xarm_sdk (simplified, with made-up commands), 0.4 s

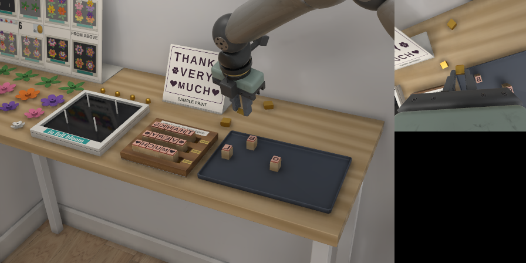R 612 -252 82, 3 -31 -95, -97 21 -10, 21. Base. Camera 205 720 705, 40 -74 -55, -89 -45 -4
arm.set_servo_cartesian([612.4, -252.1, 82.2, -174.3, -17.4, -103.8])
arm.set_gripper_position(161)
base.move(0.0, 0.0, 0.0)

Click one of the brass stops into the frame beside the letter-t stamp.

arm.set_servo_cartesian([621.4, -236.0, 82.4, -177.2, -6.2, -116.1])
arm.set_gripper_position(84)
base.move(0.0, 0.1, 0.0)
